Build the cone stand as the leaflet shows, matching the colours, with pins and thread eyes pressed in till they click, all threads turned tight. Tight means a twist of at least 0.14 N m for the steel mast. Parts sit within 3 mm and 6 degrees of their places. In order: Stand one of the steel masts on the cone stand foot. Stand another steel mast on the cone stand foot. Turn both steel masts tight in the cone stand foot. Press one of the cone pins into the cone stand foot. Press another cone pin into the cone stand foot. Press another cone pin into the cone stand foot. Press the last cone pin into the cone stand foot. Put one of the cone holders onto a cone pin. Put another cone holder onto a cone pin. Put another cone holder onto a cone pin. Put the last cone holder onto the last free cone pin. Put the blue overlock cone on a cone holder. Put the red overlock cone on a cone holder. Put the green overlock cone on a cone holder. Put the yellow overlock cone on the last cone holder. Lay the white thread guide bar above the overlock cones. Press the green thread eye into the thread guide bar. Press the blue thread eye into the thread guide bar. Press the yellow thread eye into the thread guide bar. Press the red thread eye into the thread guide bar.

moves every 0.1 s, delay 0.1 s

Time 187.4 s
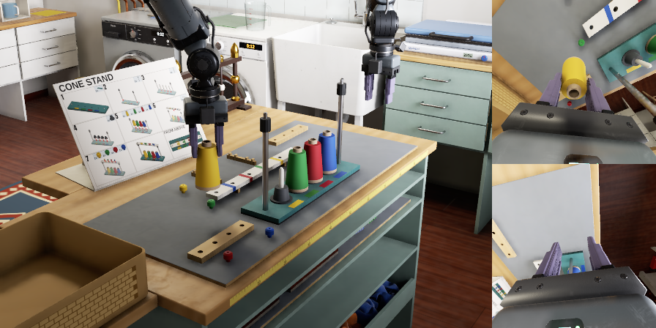C522 R594641717500600500581500441051e640522755 L482640623500600500599500516046e455530567

L534489532e499508540
L540489526e501508538
L545489516
L547490509
L549493502
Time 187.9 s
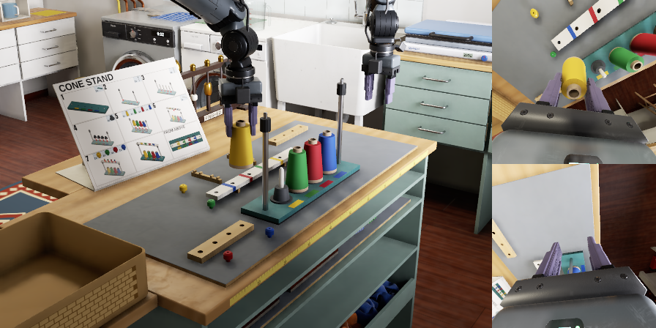C522 R594641717500600500581500441051e640522755 L504634635500600500599500516046e457534588

L546497498
L535504498
L522510499
L509508499
L502503499
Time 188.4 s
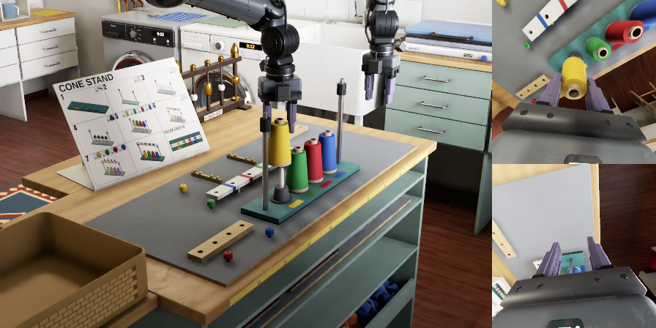C522 R594641717500600500581500441051e640522755 L521636634500600500599500516046e462542598

hold
hold
L500504500501501500500
L500509500
L500513500
